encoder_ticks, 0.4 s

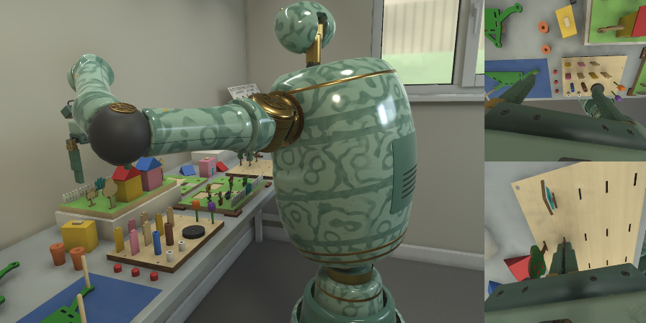R joints 100 48 -97 76 120 -97 -47, 591 -344 36, 0 0 -100, -97 -26 0, 3. L joints 131 84 -100 113 150 -135 80, 404 439 207, 0 0 -100, 0 -100 0, 110. Torso joints 241. Base. Camera -338 862 420, 61 -75 -25, -79 -62 -5
3180,2591,944,2911,3414,944,1509,3,3541,3009,912,3331,3759,512,2956,110,241,0,0,2048

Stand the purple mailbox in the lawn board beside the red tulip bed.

3236,2600,947,2953,3466,878,1569,0,3541,3009,912,3330,3758,513,2955,110,241,0,0,2048
